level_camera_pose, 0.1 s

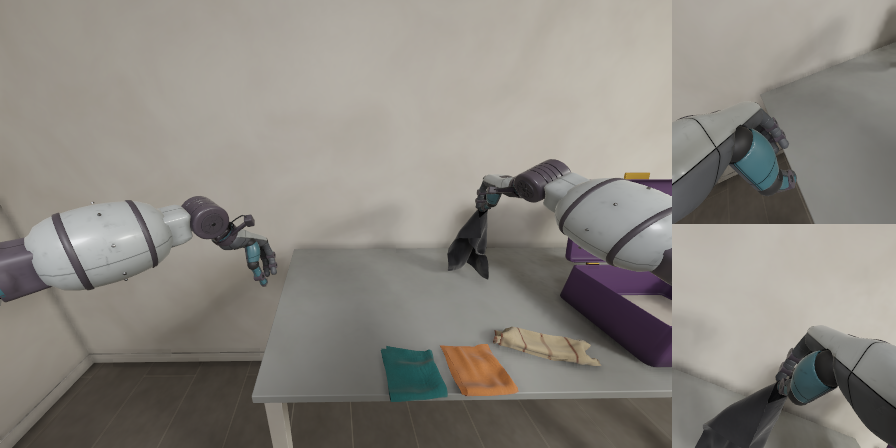R 506 286 787, 6 88 47, 12 -47 87, 0, tips 21 54 151, 30 67 154, 6 64 153. L -205 430 595, 30 94 -15, -8 -13 -99, 41, tips 22 -28 153, 30 -89 154, 6 -90 154. Base. Head 0 24. Camera 1392, 0 41 91, 100 0 0
R626571447506588547512453587000t500500500i500500500m500500500 L449608399530594485492487401041t500500500i500500500m500500500 B500500500 E500500

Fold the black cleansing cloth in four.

R621563444504591542509458590000t504519492i499485494m500494497 L451606399543589486490489401044t499502501i500499501m500500501
